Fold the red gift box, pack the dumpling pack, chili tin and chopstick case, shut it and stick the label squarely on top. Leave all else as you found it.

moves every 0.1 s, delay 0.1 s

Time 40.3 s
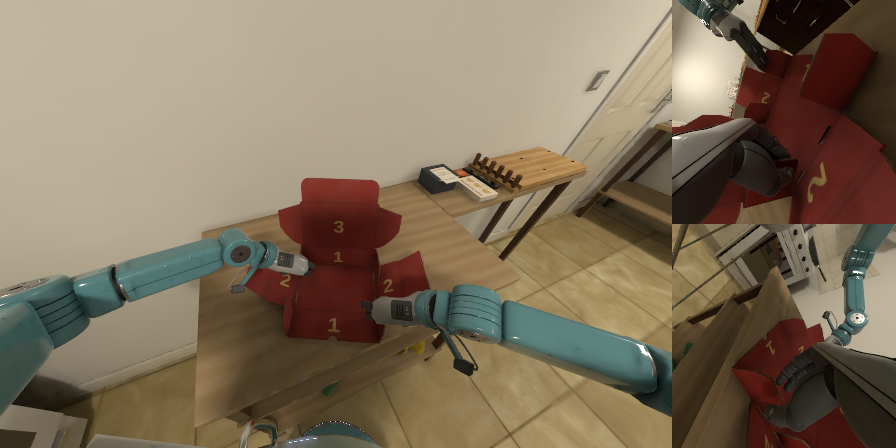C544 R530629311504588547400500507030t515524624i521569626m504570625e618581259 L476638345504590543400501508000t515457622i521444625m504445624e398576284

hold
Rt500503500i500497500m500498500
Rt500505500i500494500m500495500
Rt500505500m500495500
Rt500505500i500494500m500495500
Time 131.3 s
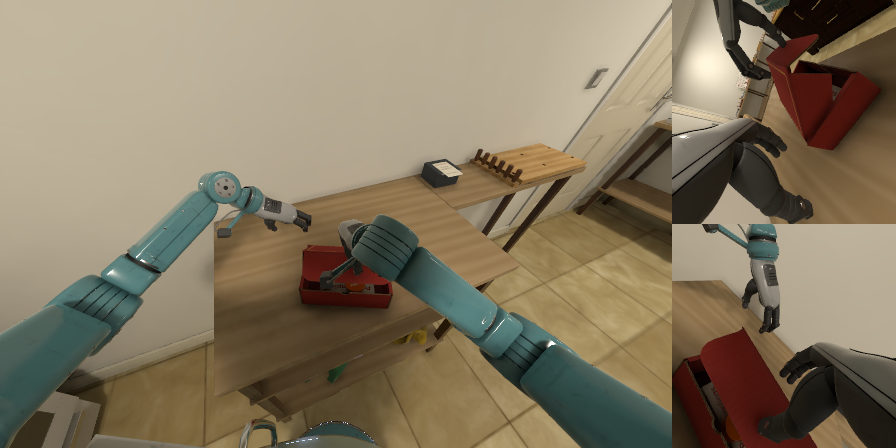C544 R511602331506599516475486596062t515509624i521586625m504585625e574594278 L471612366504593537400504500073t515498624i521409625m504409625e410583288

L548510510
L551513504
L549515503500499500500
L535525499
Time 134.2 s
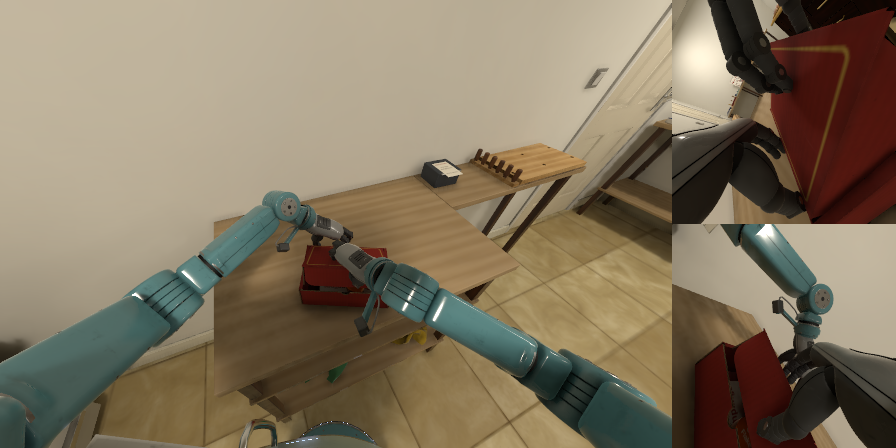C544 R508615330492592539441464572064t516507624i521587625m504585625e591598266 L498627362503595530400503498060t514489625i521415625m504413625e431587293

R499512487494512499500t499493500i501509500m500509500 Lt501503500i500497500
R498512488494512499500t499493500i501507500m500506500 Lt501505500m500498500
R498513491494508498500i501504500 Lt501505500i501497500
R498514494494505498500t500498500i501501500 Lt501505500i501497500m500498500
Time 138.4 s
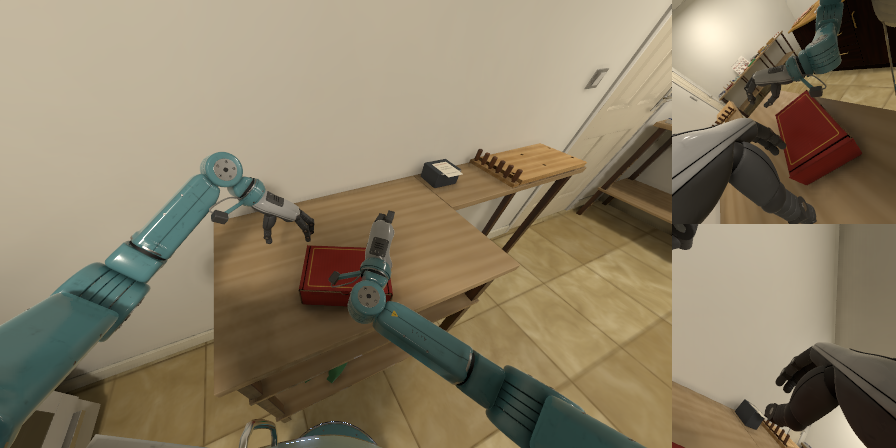C544 R534604356531550581518413546028t515525624i521568626m504568625e574606262 L472606349500600500401500487084t515503625i521404626m504404625e413580292

B504480509
B505476511
B505471513
B506467515
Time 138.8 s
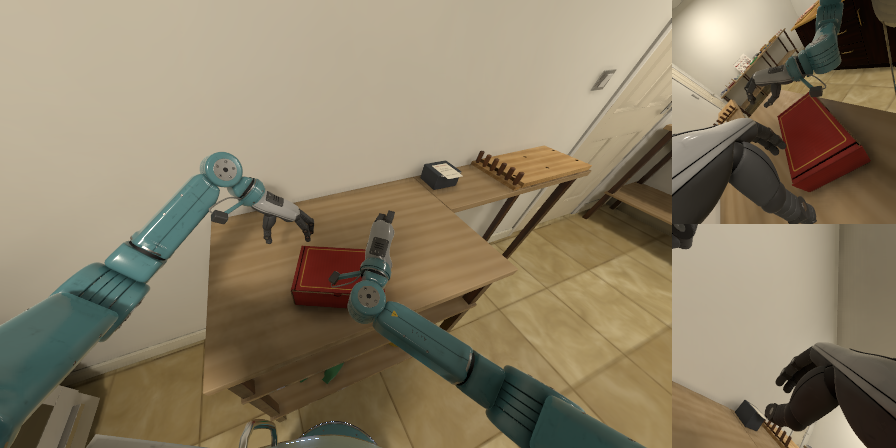C544 R533604356531550581518413546028t515525624i521568626m504568625e574606262 L472606349500600500401500487084t515503625i521404626m504404625e412580292

B508462517
B509458519
B509454521
B510451522
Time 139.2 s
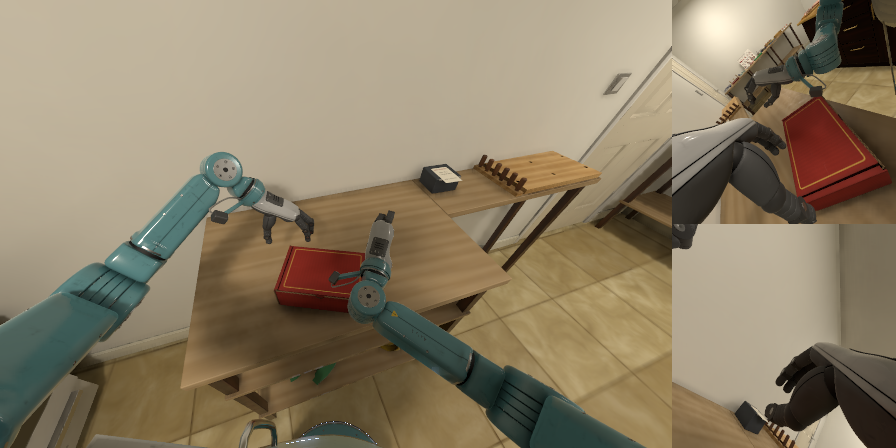C544 R533605356531550581518413546028t515525624i521568626m504568625e574606262 L472606349500600500401500487084t515503625i521404626m504404625e413580292

B511447524
B512444526
B513441527
B513438528
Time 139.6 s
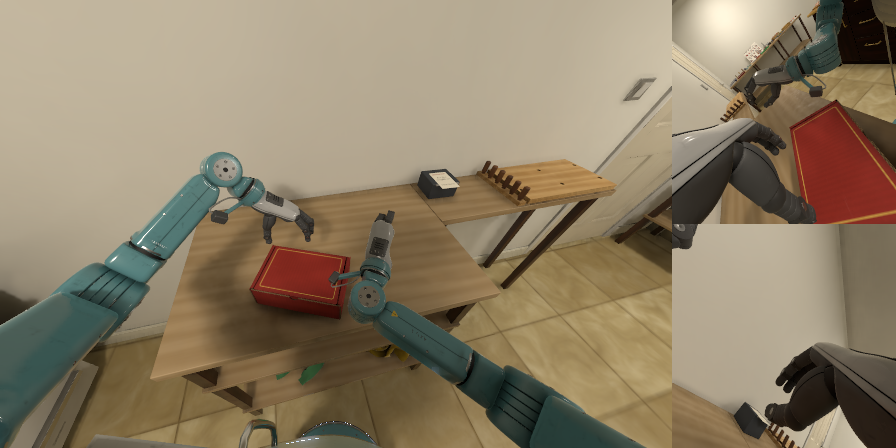C544 R533605356531550581518413546028t515525624i521568626m504568625e574606262 L472606349500600500401500487084t515503625i521404626m504404625e412580292

B514436529
B514434530
B514432531
B515431532
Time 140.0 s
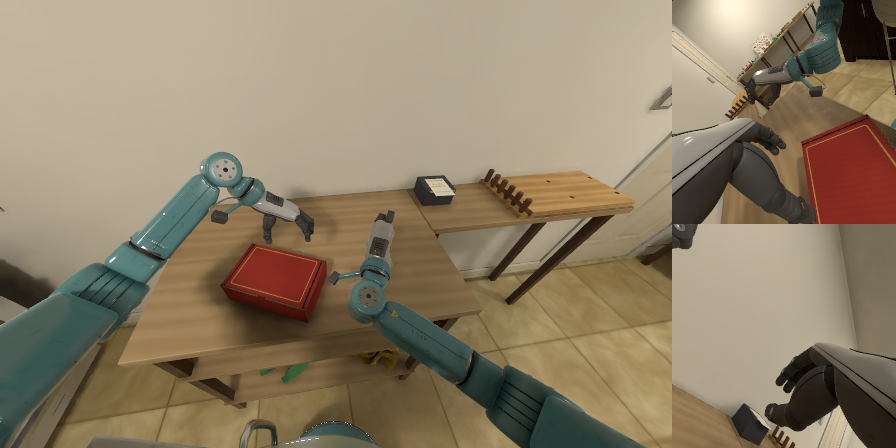C544 R533604356531550581518413546028t515525624i521568626m504568625e574606262 L472606349500600500401500487084t515503625i521404626m504404625e412580292

B516430532
B515429532
B515429532
B515429532
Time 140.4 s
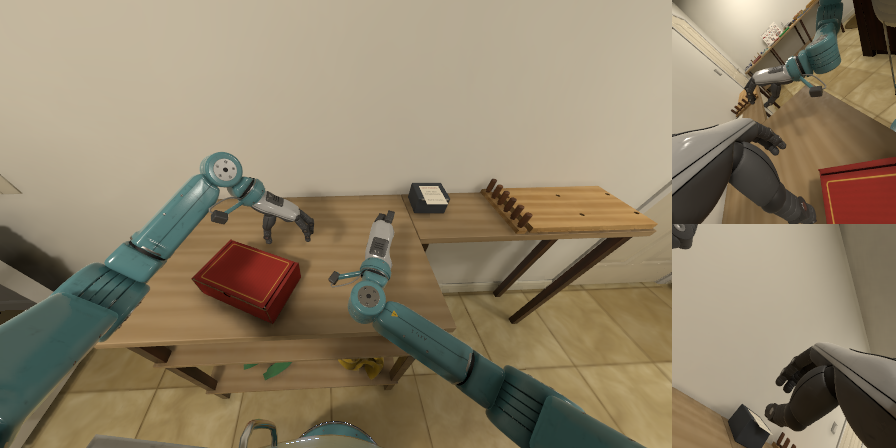C544 R533605356531550581518413546028t515525624i521568626m504568625e574606262 L472606349500600500401500487084t515503625i521404626m504404625e412580291

B516430532
B515431532
B515432532
B514433531
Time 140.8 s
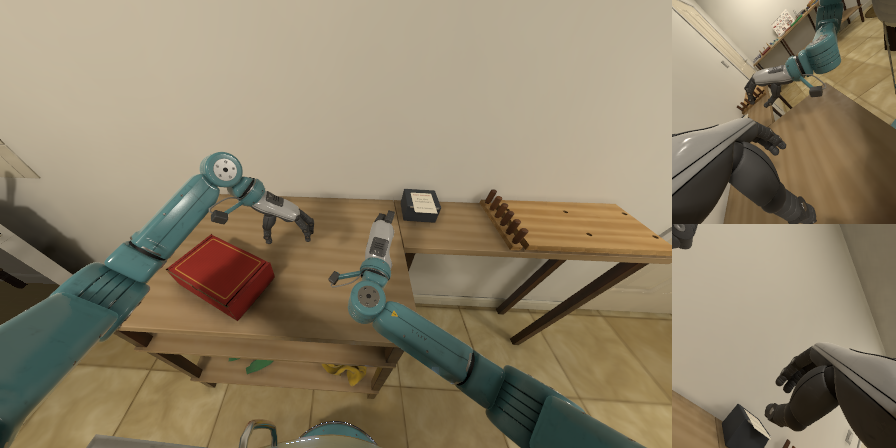C544 R533605356531550581518413546028t515525624i521568626m504568625e573606262 L472606349500600500401500487084t515503625i521404626m504404625e412580291

B514434530
B514437528
B513440527
B512442526
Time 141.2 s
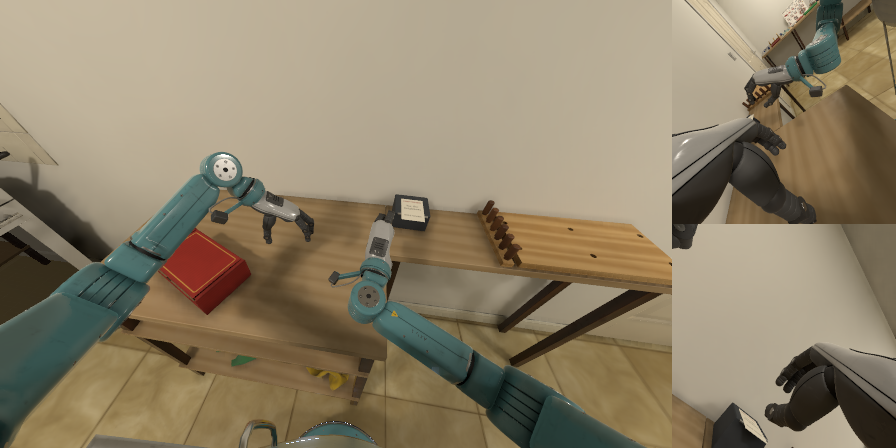C544 R533605356531550581518413546028t515525624i521568626m504568625e573606262 L471606349500600500401500487084t515503625i521404626m504404625e412580292

B511445525
B511449524
B510452522
B509456520
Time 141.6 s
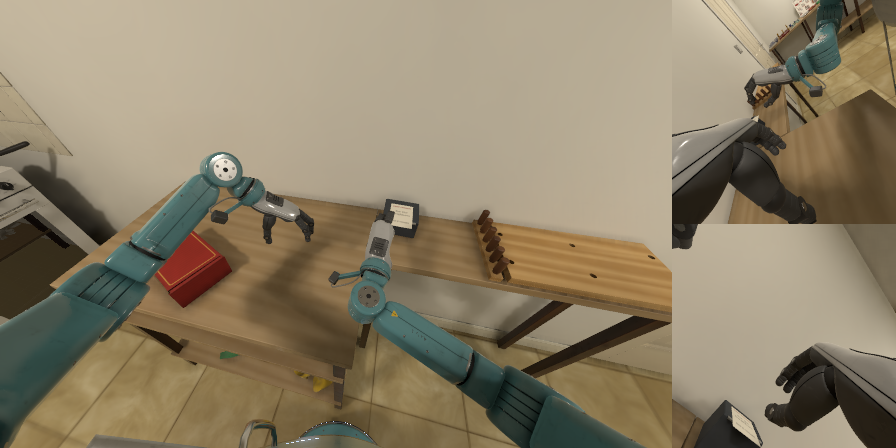C544 R533605356531550581518413546028t515525624i521568626m504568625e573606262 L471606349500600500401500487084t515503625i521404626m504404625e412580292

R500500500 B508460518
B507465516
B506469514
B505474512
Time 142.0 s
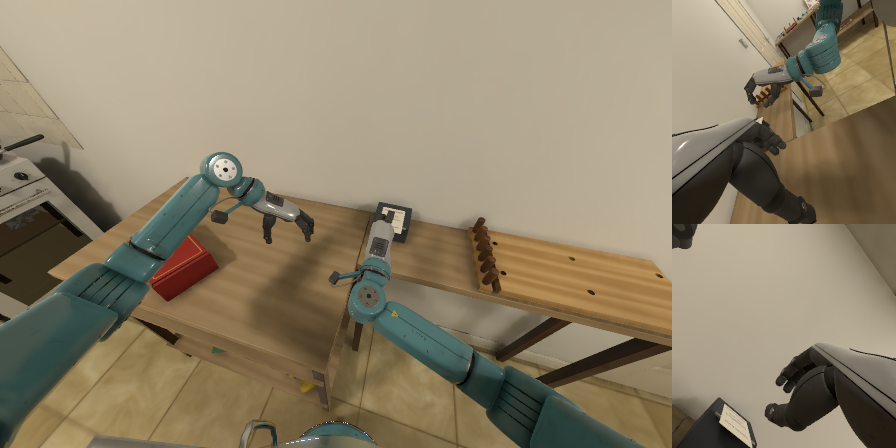C544 R533605356531550581518413546028t515525624i521568626m504568625e573606262 L471606349500600500401500487084t515503625i521404626m504404625e412580292

B504478510
B503483508
B502488505
B502493503
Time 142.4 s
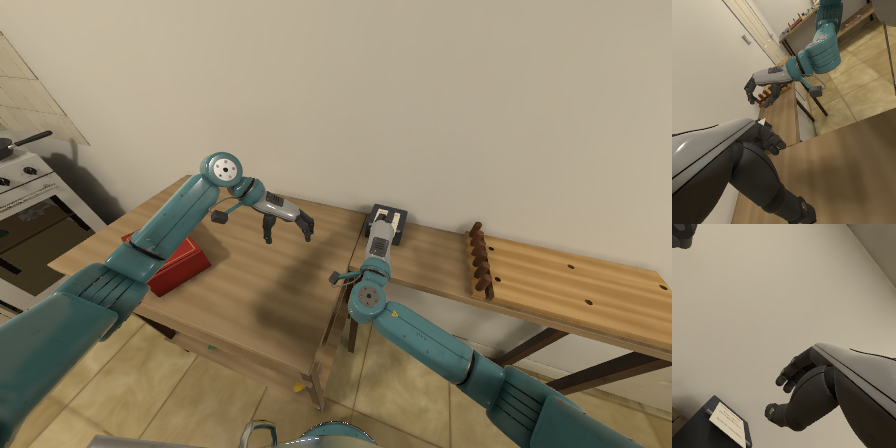C544 R533605356531550581518413546028t515525624i521568626m504568625e573606262 L471606349500600500401500487084t515503625i521404626m504404625e412580292

hold
hold
hold
hold
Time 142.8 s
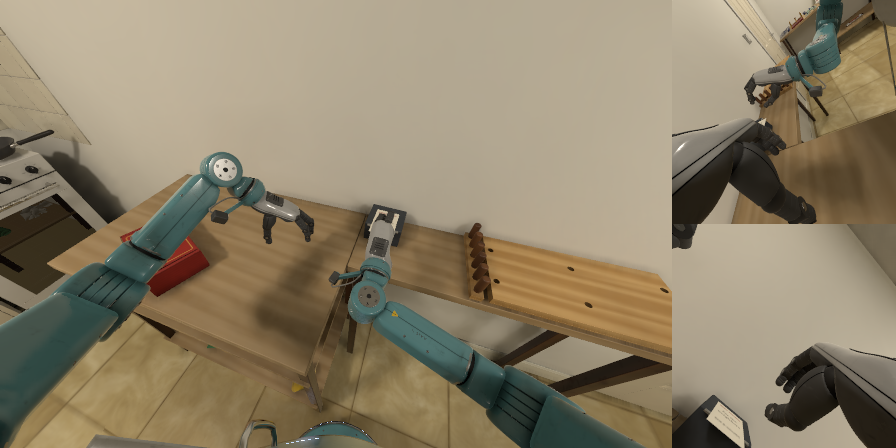C544 R533605356531550581518413546028t515525624i521568626m504568625e574606262 L472606349500600500401500487084t515503625i521404626m504404625e412580291

hold
hold
hold
R499517511
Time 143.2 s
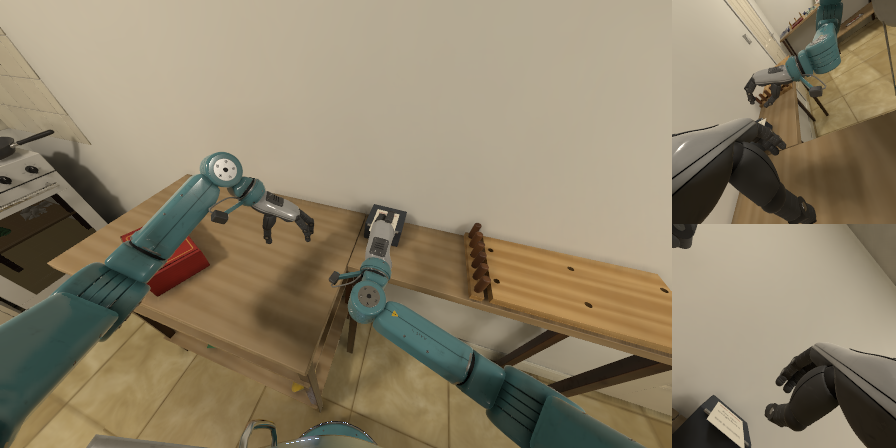C544 R534605356531550581518413546028t515525624i521568626m504568625e574606262 L472606349500600500401500487084t515503625i521404626m504404625e412580292

R498531521500501500500
R498524516
hold
hold
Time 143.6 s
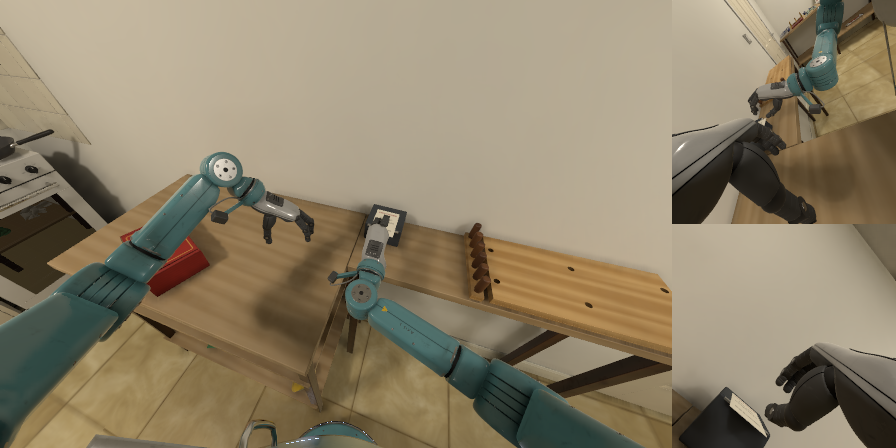C544 R533613362532550581519413546028t515525624i521568626m504568625e569605264 L472606349500600500401500487084t515503625i521404626m504404625e412580291

hold
R505517510
R508532519
R509528520
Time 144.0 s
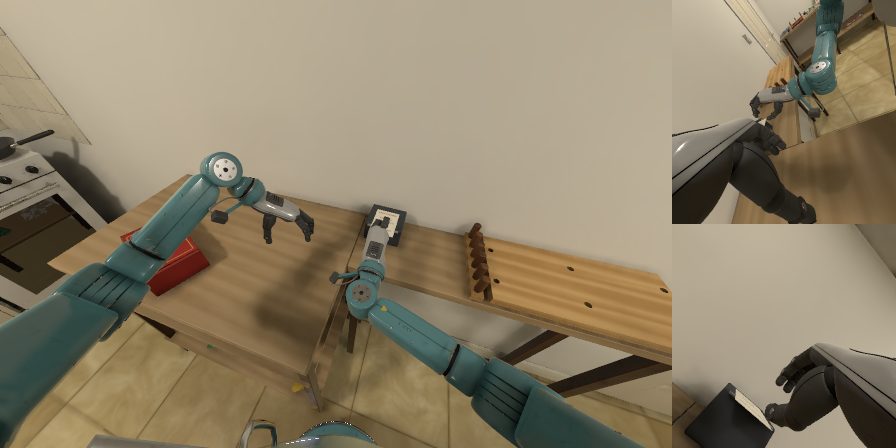C544 R534618365532550580519413546028t515525624i521568626m504568625e569605265 L472606349500600500401500487084t515503625i521404626m504404625e412580292

R507516517
R506509515
R505506513
R503503508
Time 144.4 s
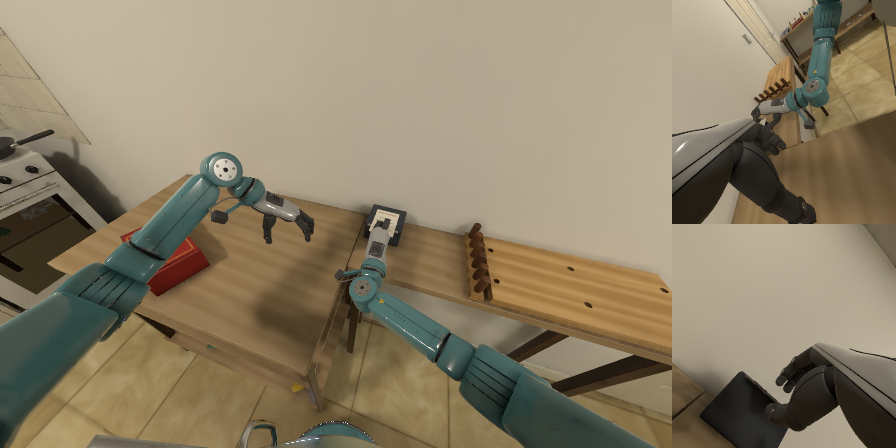C544 R537625372532550581519413546028t515525624i521568626m504568625e565602269 L472606349500600500401500487084t515503625i521404626m504404625e412580292

hold
hold
hold
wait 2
Rt500505500i500494500m500495500
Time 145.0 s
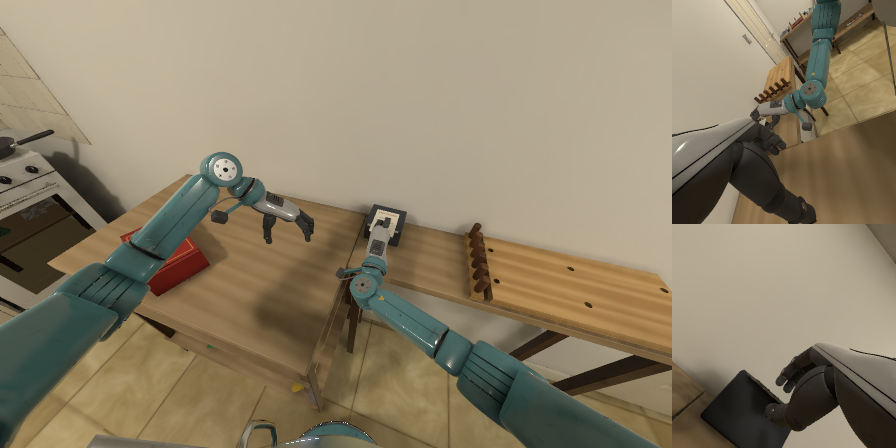C544 R538625373532550581519413546028t515525624i521568626m504568625e564602270 L472606349500600500401500487084t515503625i521404626m504404625e412580291

hold
Ri500494500m500495500
Rt500504500i500494500m500495500
Ri500494500m500495500
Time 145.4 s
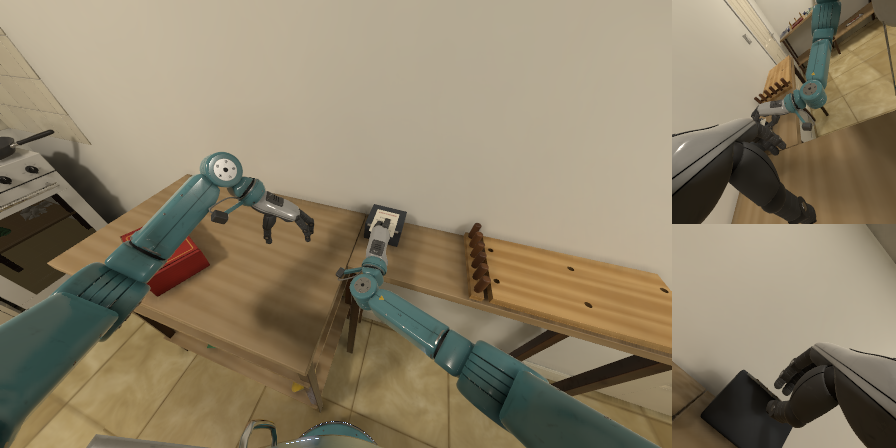C544 R538625373532550581519413546018t516530624i521562626m504563625e564602270 L472606349500600500401500487084t515503625i521404626m504404625e412580292

Rt499503500i500493499m500495500
Rt499504500i500493499m500495500
Ri500494500m500495500
Rt500504500m500495500
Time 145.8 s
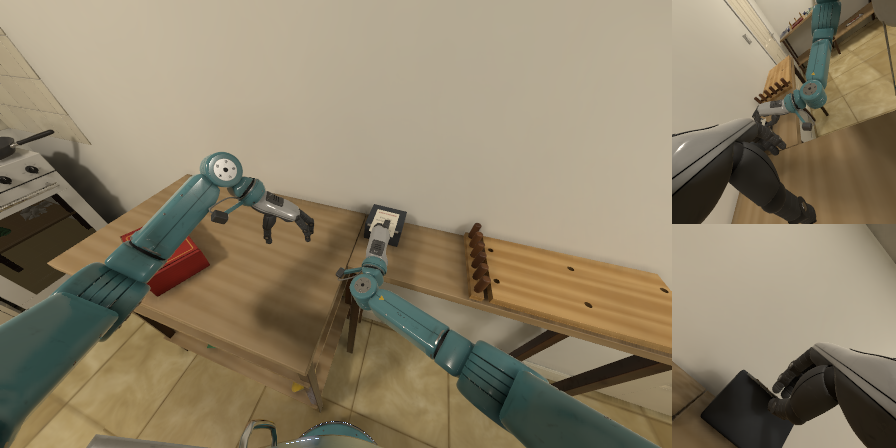C544 R538625373532550581519413546007t515534624i521554625m504557625e564602270 L472606349500600500401500487084t515503625i521404626m504404625e412580292

Rt500504500i500497500m500495500
Rt500505500i500499499m500496500
Rt500506500m500497500
Rt501504499i500496499m500499499
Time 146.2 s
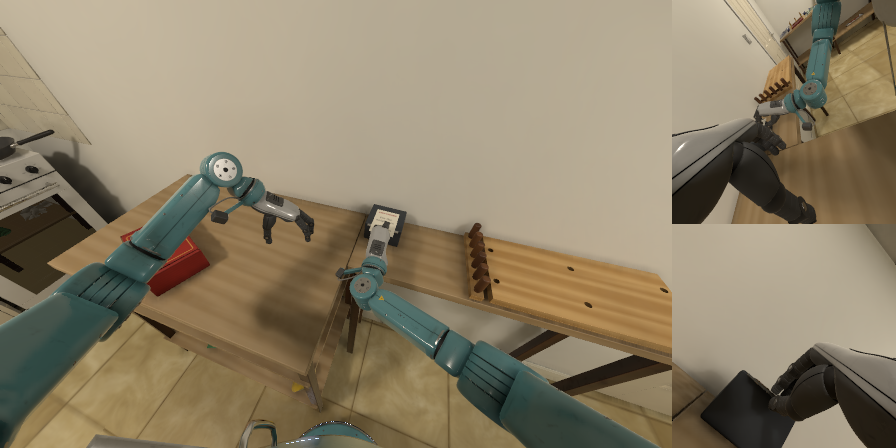C544 R537625373532550581519413546002t515536625i521552626m504553626e564602270 L472606349500600500401500487084t515503625i521404626m504404625e412580292

R501501501t501509497i499492498m500497498
Rt502514495i499488496m500494497
Rt502516494i499488495m500494497
R502494503t502516494
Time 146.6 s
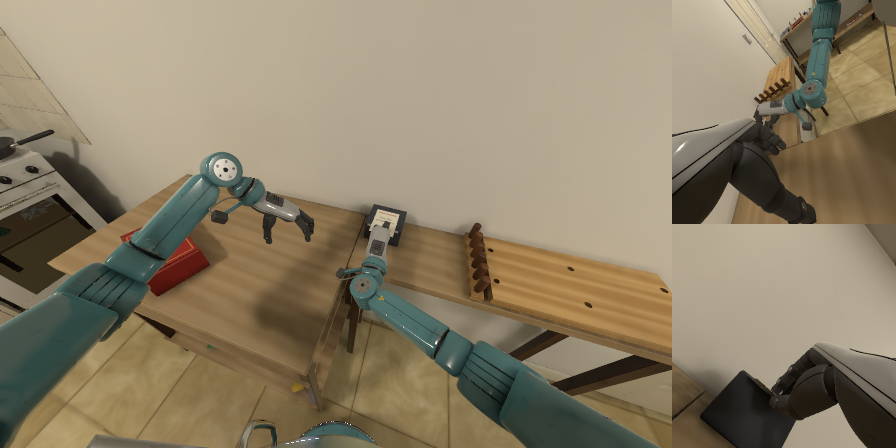C544 R538625373532550581519413546000t515537625i521551626m504552625e564602270 L472606349500600500401500487084t515503625i521404626m504404625e412580292

R503483507
R504472510
R504466511t501513495m501496498e511493508
R502462504e513494506
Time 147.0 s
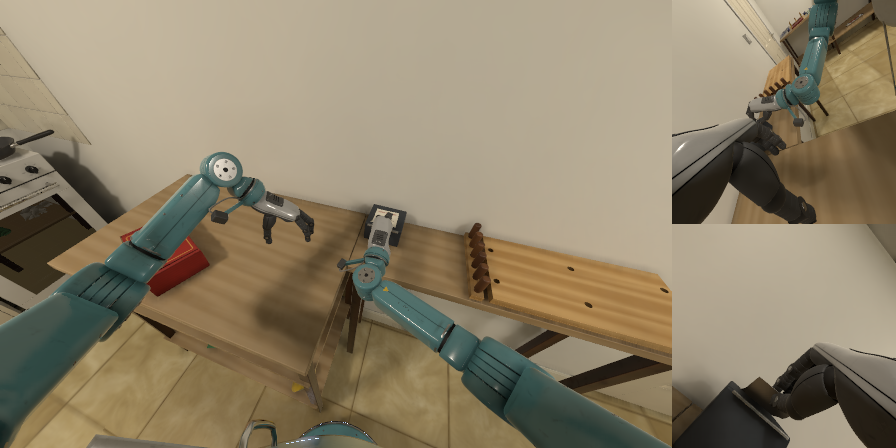C544 R539617376532550580519413546000t515539624i522549625m504551625e566601271 L472606349500600500401500487084t515503625i521404626m504404625e412580291

R498457494e512498501
R492458482500499500500e511502495
R483465472500496500500e509505491
R477477465500494500500e508508487 Lt500496500i500505500m500506500
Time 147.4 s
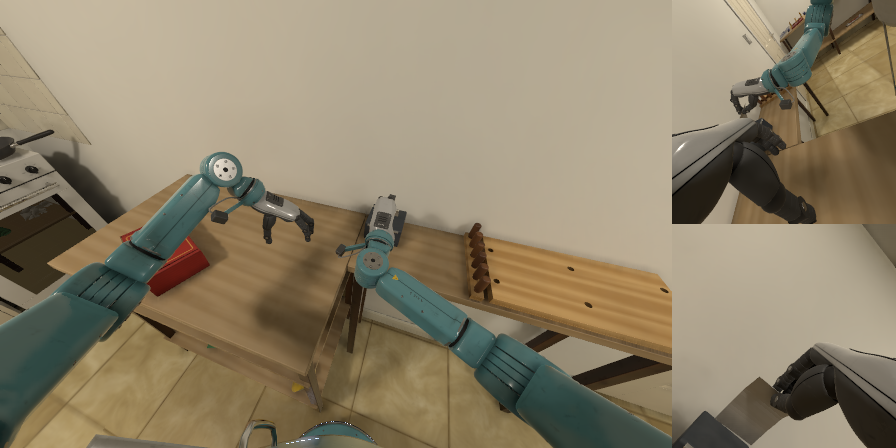C544 R536599371531550581518414547000t515540624i522549625m504551625e571600272 L472606349500600500401500487084t515503625i521404626m504404625e412580292

R472490460500491500500 Lt500490500i500510500m500512500
R469499459501489499500 Lt500490500i500511500m500512500
R468502459501489500500 Lt500490499i500511499m500512500
R468503459500489500500e502509484 Lt500491500i500511500m500512500
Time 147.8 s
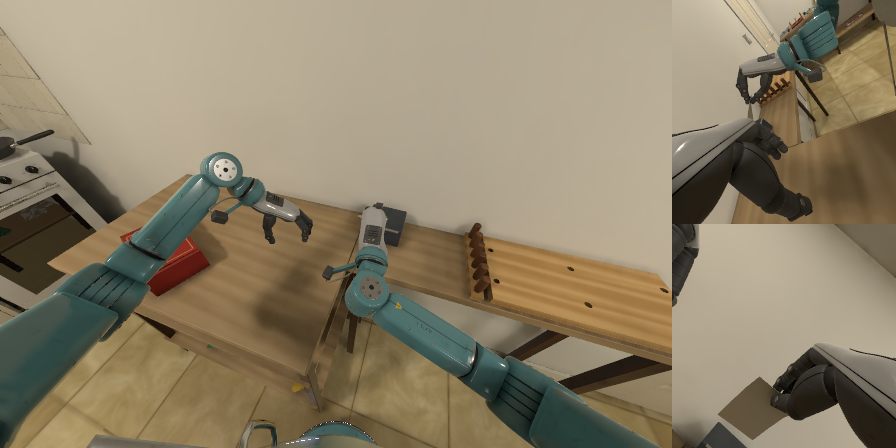C544 R524595354519550584511413549000t515540624i522549625m504551625e574604265 L472606349500600500401500487064t515494625i521414626m504415625e412580292

R468502459500489500500e502508486 Lt500490500i500512500m500511500
R475502469500491500500 Lt500489500i500505500m500505500
R488501485 Li500505500m500504500
Lt500499500i500503500
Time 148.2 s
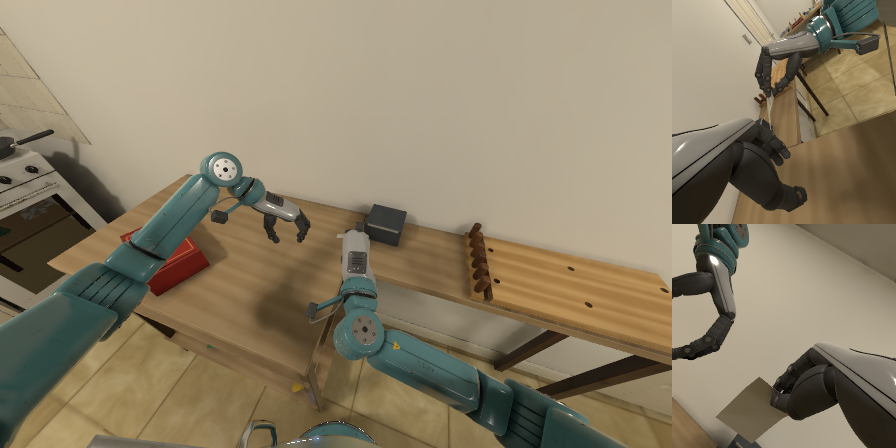C544 R512596340507550586504413550000t515540624i522549625m504551625e575607259 L472606349500600500401500487041t515482625i521425625m504426625e412580292

Lt500501500i500502500
Lt500499500i500501500
Lt500491498i500504499m500502499
Lt500498500i500501500m500501500
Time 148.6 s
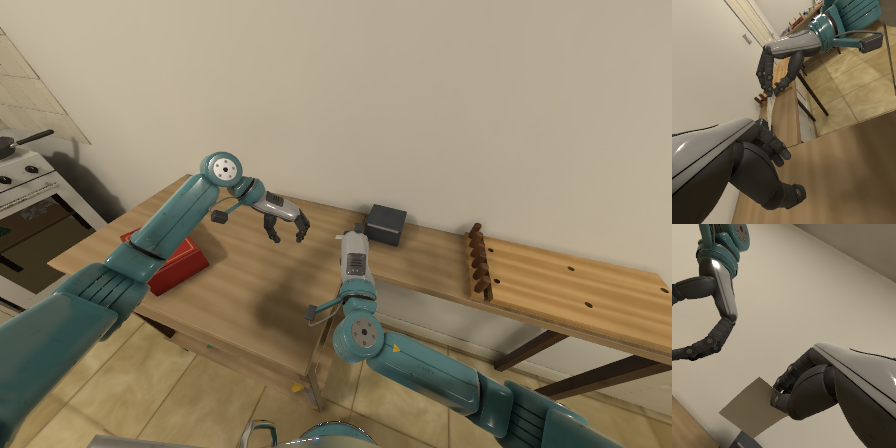C544 R512596339507550586504413550000t515540624i522549625m504551625e574608258 L472606349500600500401500487038t516481625i521428625m504428625e412580292

Li500499500m500499500 B499503499
Lm500499501 B499507497
Lt500501500 B498512494
B497518492
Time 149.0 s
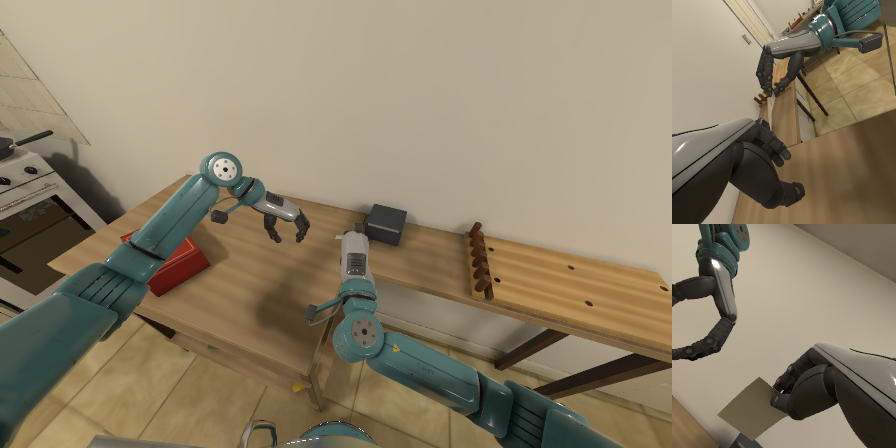C544 R512596339507550586504413550000t515540624i522549625m504551625e575608259 L471606349500600500401500487036t515479624i521428625m504428625e413580291

B496523490
B495527488
B494532486
B494536484
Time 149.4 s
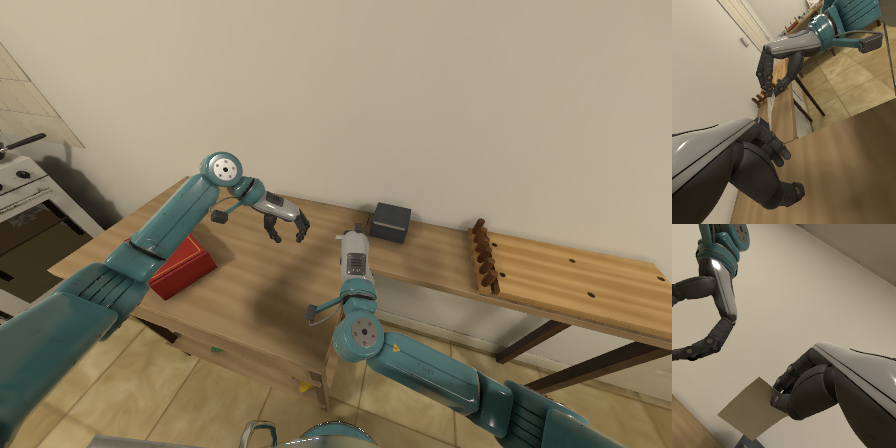C544 R512596339507550586504413550000t515540624i522549625m504551625e576608259 L471606349500600500401500487036t515479624i521427625m504428626e414580291

B494540482
B493544480
B492549479
B491552477
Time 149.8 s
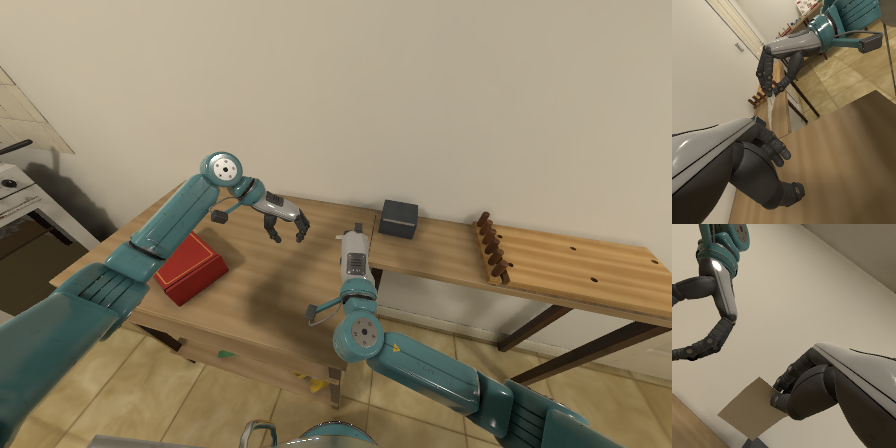C544 R512596339507550586504413550000t515540624i522549625m504551625e577608259 L471606349500600500401500487036t515479624i521427625m504428626e414580291

B491555475
B491558474
B490561473
Rt501512496m500495497 B490564472
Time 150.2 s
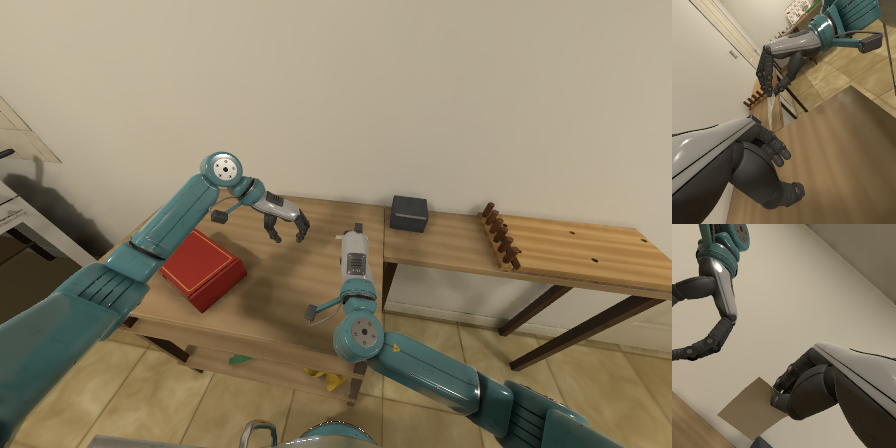C544 R512596339507550586504413550000t515540624i522549625m504551625e577608259 L471606349500600500401500487036t515479624i521427625m504428626e415580291

B490566471
B489568470
B489569469
B489570469
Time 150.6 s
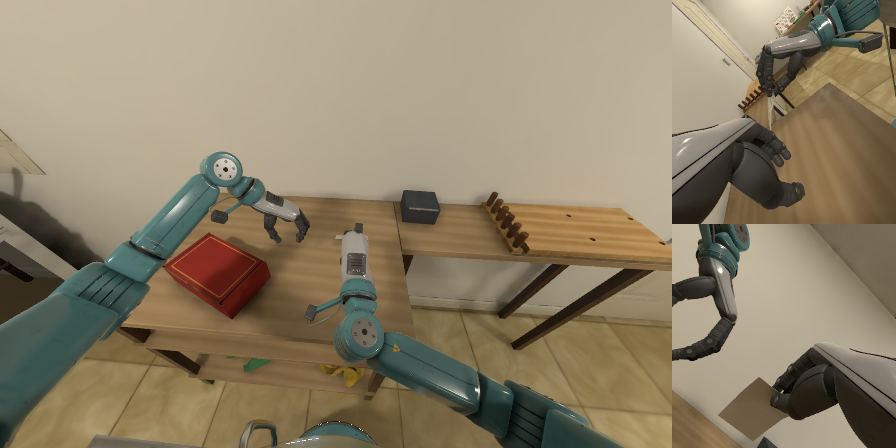C544 R512596339507550586504413550000t515539624i522549625m504551625e578608260 L472606349500600500401500487036t515479624i521427625m504428626e415580291

B489571468
B489572468
B489572468
B489571468
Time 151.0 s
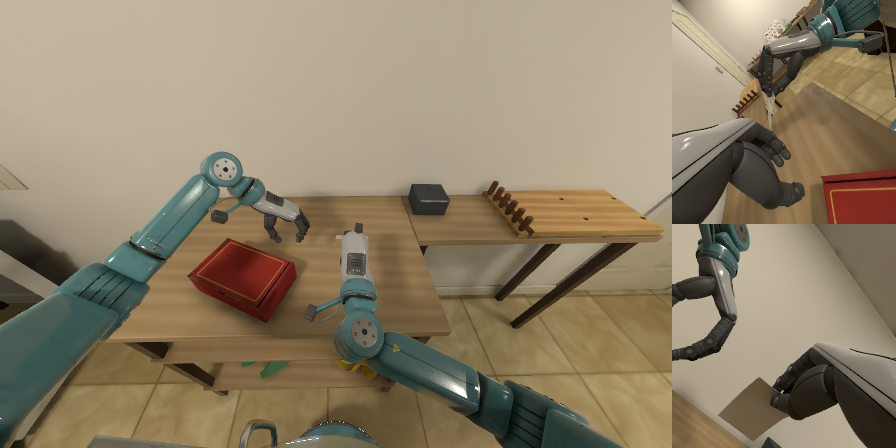C544 R512596339507550586504413550000t515539624i522549625m504551625e578608260 L472606349500600500401500487036t515479624i521427625m504428626e416580291

B489571469
B489570469
B489568470
B490566471
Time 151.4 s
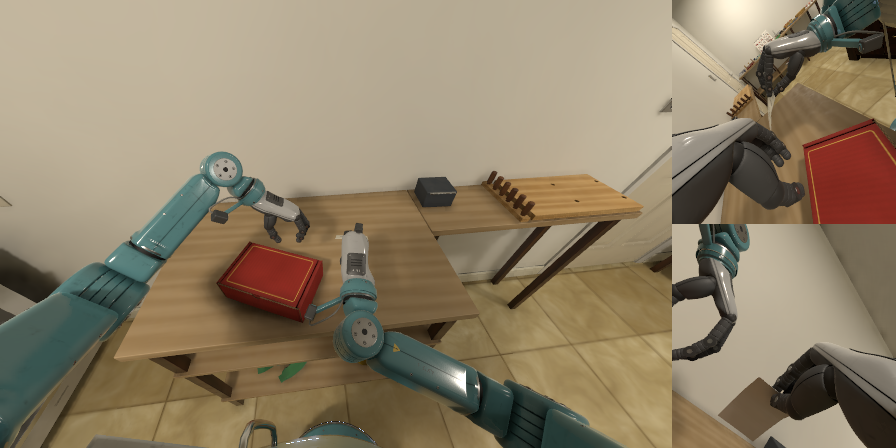C544 R512596339507550586504413550000t515539624i522549625m504551625e578608260 L472606349500600500401500487036t515479624i521427625m504428626e416580291

B490564471
B490562472
B490560474
B491557475
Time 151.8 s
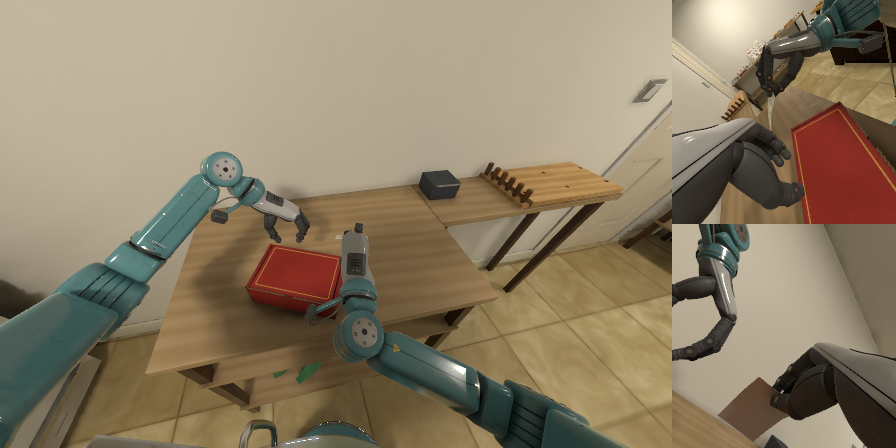C544 R512596339507550586504413550000t515539624i522549625m504551625e578608259 L472606349500600500401500487036t515479624i521427625m504428626e415580291

B492553476
B492549478
B492545480
Ri498489495m501495497 B493541482
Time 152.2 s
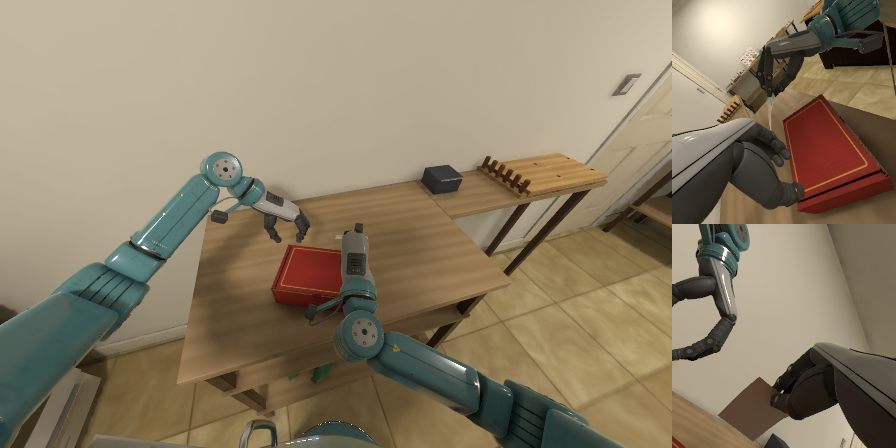C544 R512596339507550586504413550000t515539624i522549625m504551625e575608258 L472606349500600500401500487036t515479624i521427625m504428626e413580292

B494538483
B494533485
B495528487
B496524490
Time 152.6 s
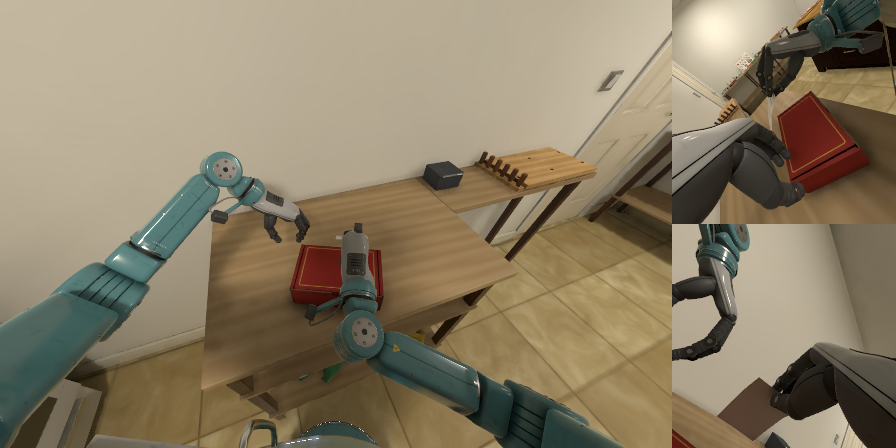C544 R512596339507550586504413550000t515539624i522549625m505551625e576608259 L472606349500600500401500487036t515479624i521427625m504428626e414580291

B497519492
B497514494
B498509496
hold
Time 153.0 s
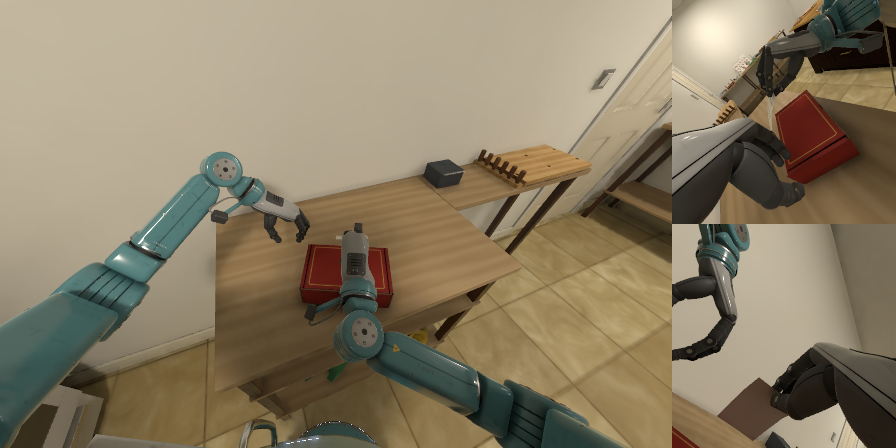C544 R512596339507550586504413550000t515539624i522549625m505551625e575608258 L472606349500600500401500487036t515479624i521427625m504428626e413580291

hold
hold
hold
hold
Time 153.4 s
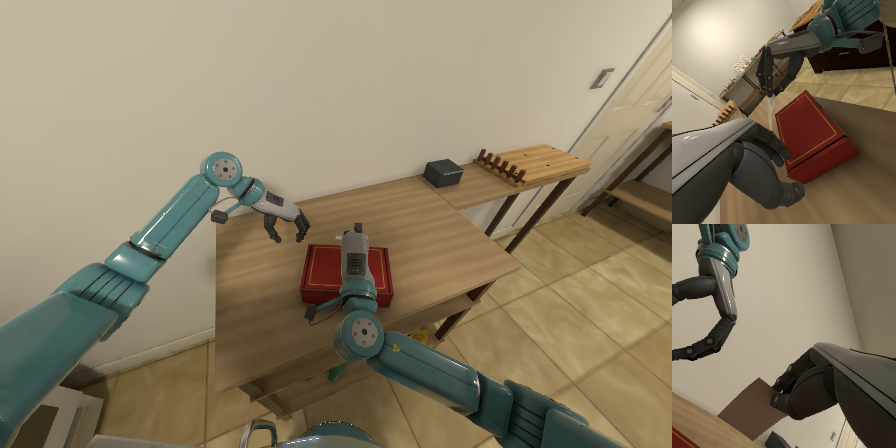C544 R512596339507550586504413550000t515539624i522549625m505551625e574608258 L471606349500600500401500487036t515479624i521427625m504428626e412580291

R496516492500501503500 L519504499
R493530485500501505500 L539509499
R495527488 L548510498
R498518495 L547510498
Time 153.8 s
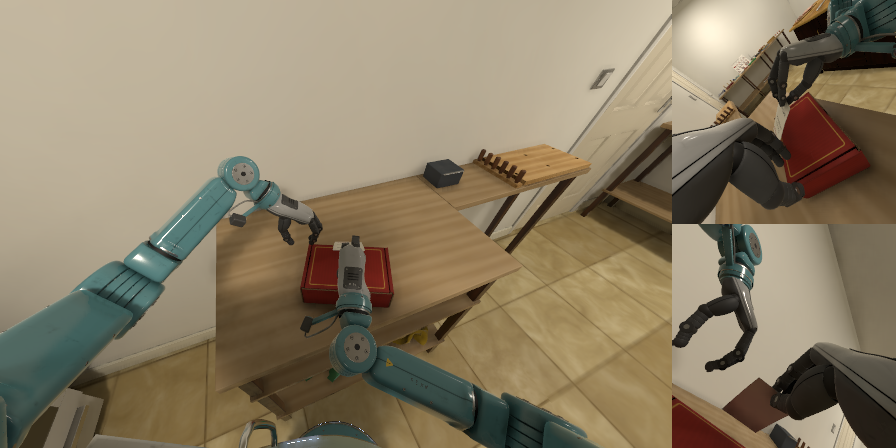C544 R510604335506550586508414550000t515539624i522549625m505551625e573610255 L482608348500600500401500487036t515479624i521427625m504428626e417581293

R499516495500500501500 L546511498
R499518491 L545513498500501500500
R500519490 L542519497
R500519491e501501496 L536525498
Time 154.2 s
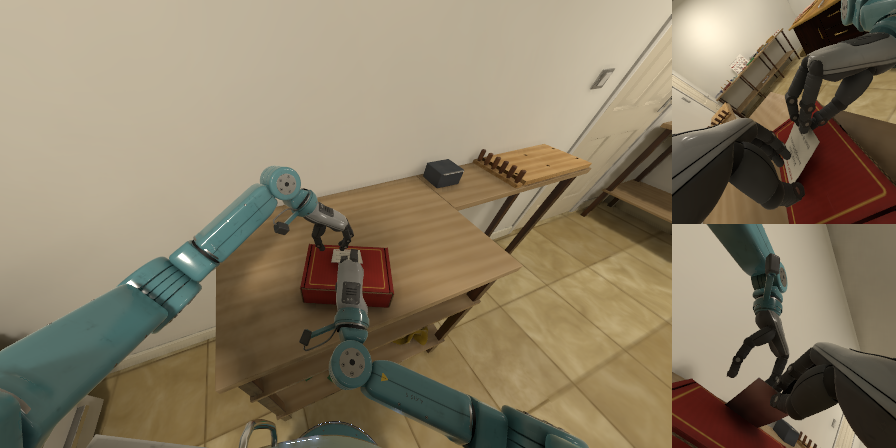C544 R509611332505550586509414550000t515539624i522549625m505551625e573611251 L502614348500600500401500488036t515479624i521427625m504428626e431583296

R499519493 L523523499
R499517495 L510517499
R499510497 L502513499
R500503499t502510497i498492497m500496498 L500510500
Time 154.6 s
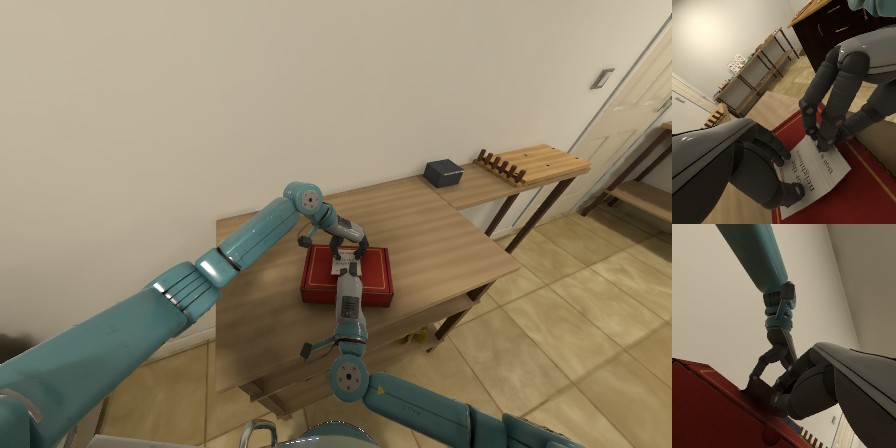C544 R509619330505550586509414550000t515539624i522549625m505551625e573612249 L510622347500600500401500488036t515479624i521427625m504428626e439585296

Rt501503499i499497499m500499499
Rt500499500i500501500m500501500 Lm500499500
Rt500499500i501501500m500502500
Rt500499500i501502500m500502500 L498507500t499498500
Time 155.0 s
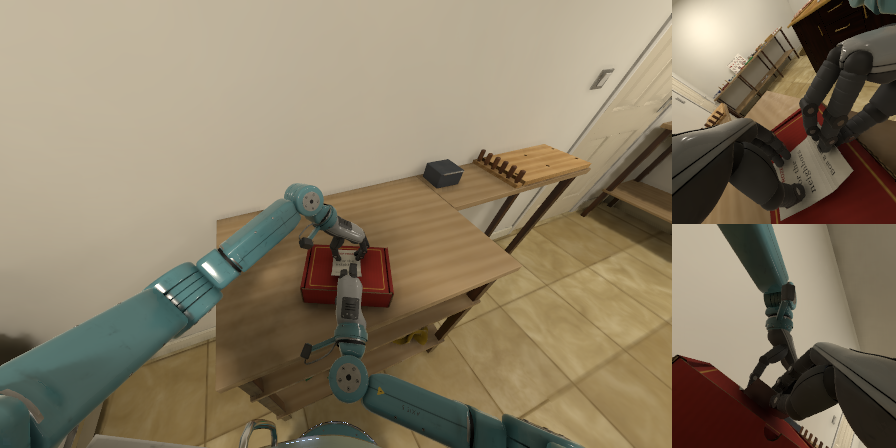C544 R509619330505550586509414550000t515537624i522549625m505551625e573612249 L511623347500600500401500488037t516480624i521427625m504429625e439586296

Rt500498500i500503500m500503500 Lm500498500
R500500500t500495499i500508500m500507500 Lt500497500i500501500m500500501
Rt500493499i500510500m500508500 Lt500493499i500504499m500501500
Rt500493499i499509500 Lt500488498i500507499m500503499
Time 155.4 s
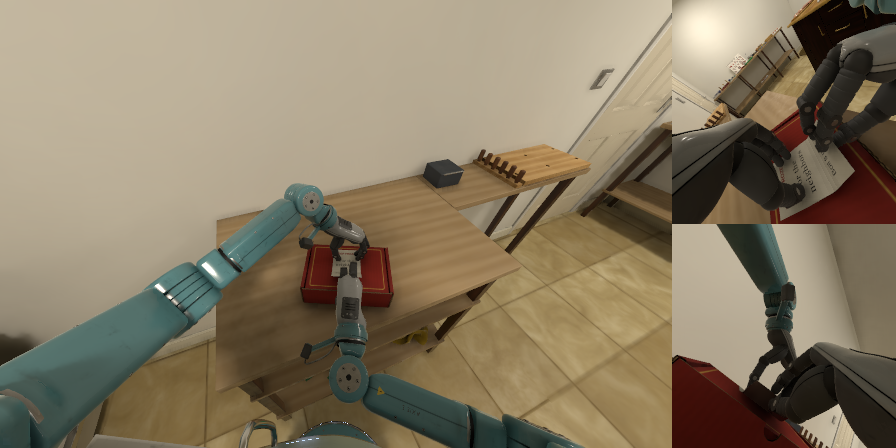C544 R509619330505550586509414550007t515533624i522554625m505556624e573612249 L511623347500600500401500488037t516480624i521428625m504428625e439586296

Rt500495500m500504501
Rt501497500 Lt501491499m500502500
R500500498 Lt501497500i500500501m500500501
R500500497t501500500 Lt500502501i500498501m500499501
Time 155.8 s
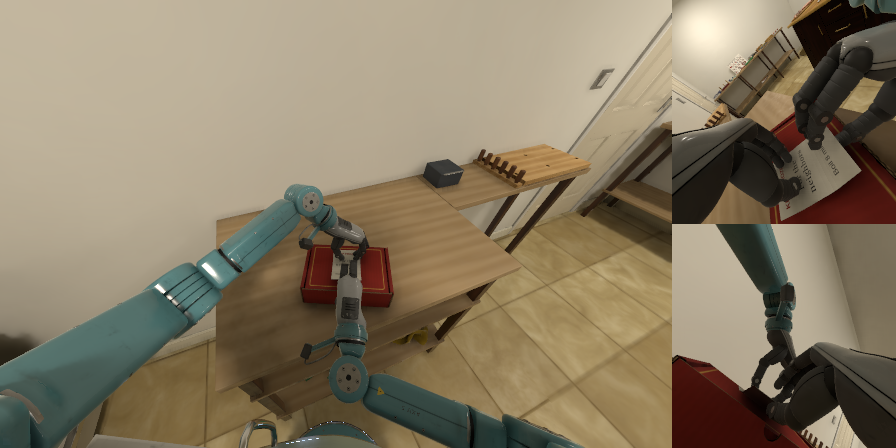C544 R509619330505550586509414550020t515527624i521561625m504562625e573612249 L511623347500600500401500488023t515471623i521434624m504431624e439586296

R499499496 Lt500503501i500497501m500498501
R499499495t501502500 Lt500504501m500497501
R499499494 Lt500505501i500496501
R499499493t500502500
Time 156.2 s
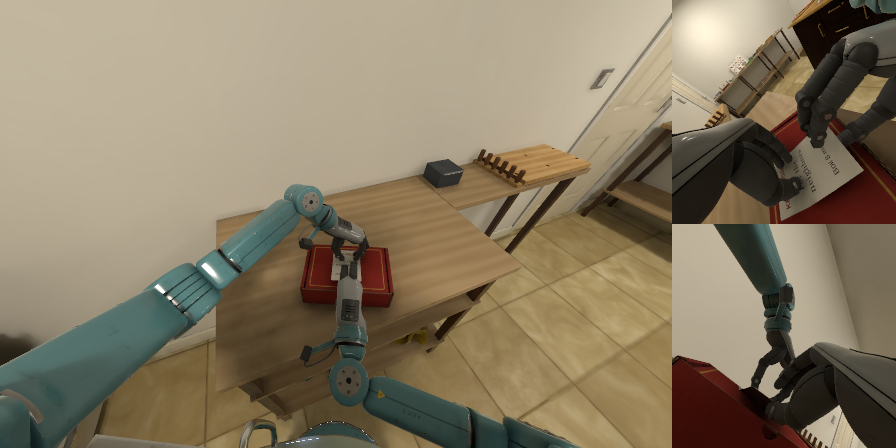C544 R509619328505550586509414550019t515527624i521561625m504562625e573612248 L511623347500600500401500488024t516471623i521434625m504431624e439586295

R499499493t500502500 Lt500505501i500496501
R499499493 Li500495501
R499499491t500502500 Lt499504501
R499499488 Lm500497501
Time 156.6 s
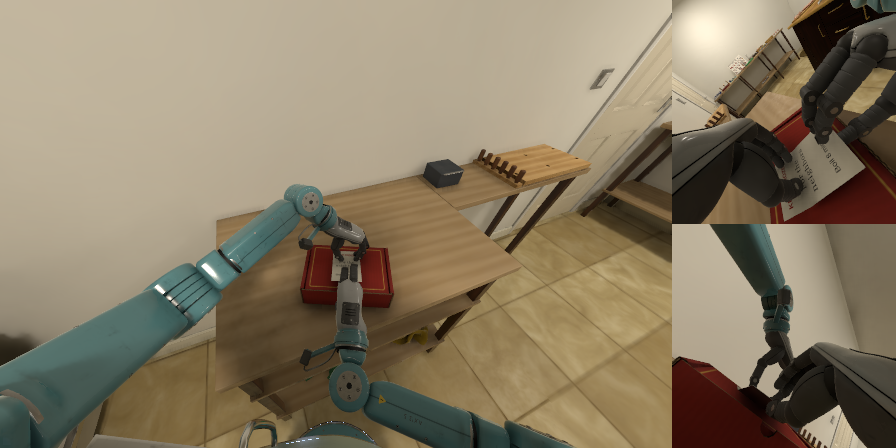C544 R509618326505550586509414550017t515529624i521561625m504562625e573612247 L511623347501600500401501488027t517473624i521433625m504431624e439586295

R500500490t500502500
R499500492t500502500
hold
hold
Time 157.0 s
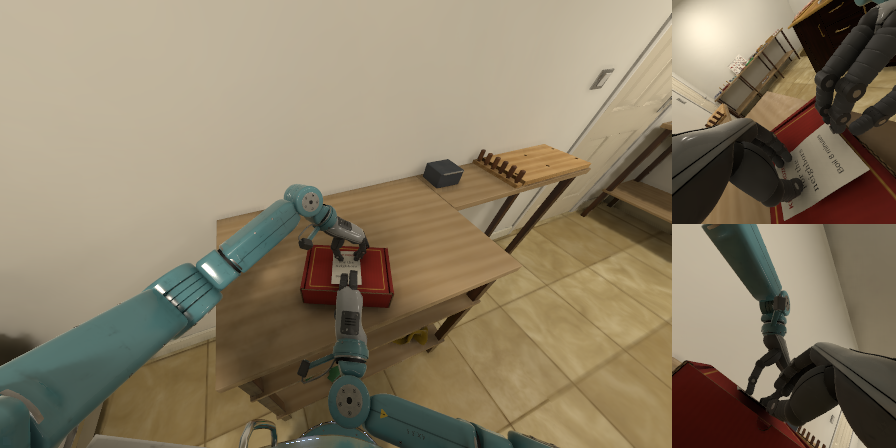C544 R509618322505550586509414550015t516531624i521561625m504562625e574613245 L511623347500600500401500488027t517473624i521432625m504430624e439586296

R501501501
hold
hold
R500500501
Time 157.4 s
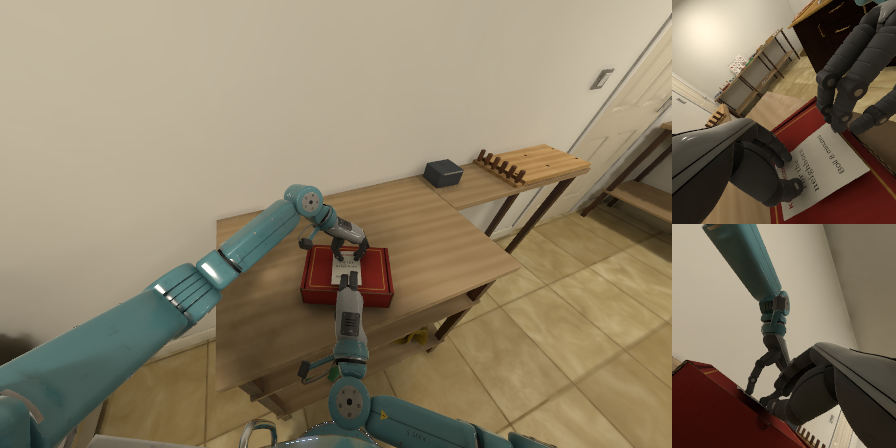C544 R509618322505550586509414550015t516532624i521561625m504562625e574613244 L511623347500600500401500488027t517473624i521432625m504430624e439586296

hold
hold
hold
R514490495t500494500i500506500m500506500 L497498486
R529480490t500488500i500512500m500512500 L496493474
